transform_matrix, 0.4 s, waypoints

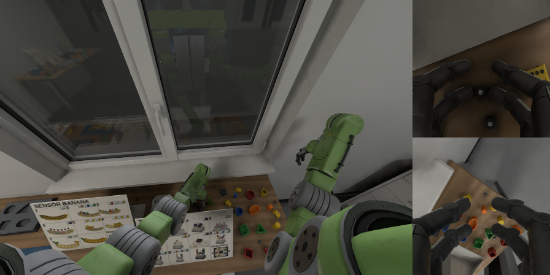R 432 -529 346, 0 0 -100, -80 -60 0, 23, tips 18 -20 147, 18 20 147, -18 20 147, -18 -20 147. L 381 24 24, -45 20 -87, 40 92 0, 22, tips 18 19 147, 18 -19 147, -18 -19 146, -18 19 146. Base. Camera 113 -10 920, 68 -7 -73, -10 -100 0
right matrix: 0.598 -0.801 0.004 0.432 -0.801 -0.598 0.003 -0.529 0.000 -0.005 -1.000 0.346; gripper: 0.023; thumb: 0.018 -0.020 0.147; index: 0.018 0.020 0.147; middle: -0.018 0.020 0.147; ring: -0.018 -0.020 0.147
left matrix: -0.796 0.400 -0.454 0.381 0.348 0.916 0.198 0.024 0.495 -0.001 -0.869 0.024; gripper: 0.022; thumb: 0.018 0.019 0.147; index: 0.018 -0.019 0.147; middle: -0.018 -0.019 0.146; ring: -0.018 0.019 0.146
base: 0.000 0.000 0.000

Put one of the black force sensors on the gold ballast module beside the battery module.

right matrix: 0.598 -0.802 0.008 0.432 -0.802 -0.598 0.000 -0.528 0.005 -0.006 -1.000 0.346
left matrix: -0.792 0.409 -0.454 0.381 0.353 0.913 0.205 0.025 0.498 0.002 -0.867 0.024; gripper: 0.011; thumb: 0.018 0.013 0.147; index: 0.018 -0.014 0.147; middle: -0.018 -0.015 0.146; ring: -0.018 0.015 0.146
base: 0.001 -0.001 0.000
